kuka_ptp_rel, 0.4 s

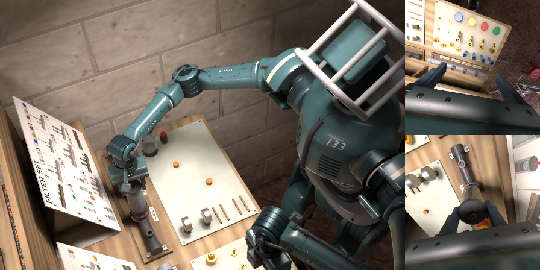R joints 71 43 -75 71 -103 87 -52, 556 -305 198, 1 0 -100, 98 -19 1, 55. L joints 113 50 -94 111 109 -97 62, 406 199 413, 0 0 -100, 0 100 0, 110. Torso joints 489. Base. Camera 721 586 1530, -27 -57 -78, -88 48 -5

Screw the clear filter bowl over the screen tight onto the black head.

R: PTP_REL {A1 -1.63, A2 -0.42, A3 2.82, A4 -0.01, A5 -1.86, A6 1.29, A7 47.45}
R: GRIP(52.4)
